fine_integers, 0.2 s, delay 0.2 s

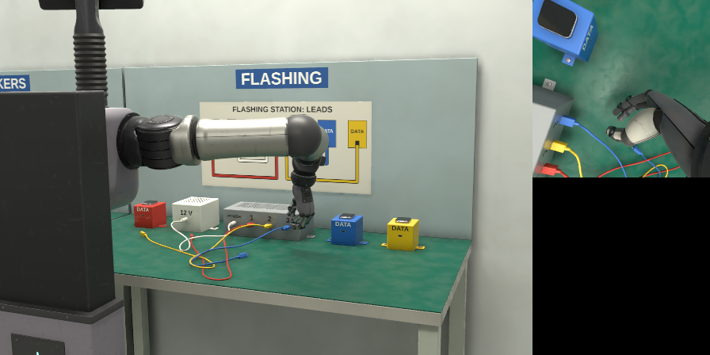R 481 -296 89, 39 67 -63, -32 -55 -77, 19, tips 12 24 104, 20 55 105, 5 55 105, -8 33 55. Base. Camera -1081 -850 452, 92 37 -15, 37 -93 -2
48068,-29642,8869,-21940,5872,-2813,1870,1224,2397,10409,1998,5540,10497,529,5514,10532,-820,3343,5517,0,0,0

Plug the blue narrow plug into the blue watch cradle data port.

46962,-29241,9601,-22555,6328,-3106,1885,1242,2404,10411,1994,5585,10509,535,5567,10514,-817,3311,5472,11,-1,-1
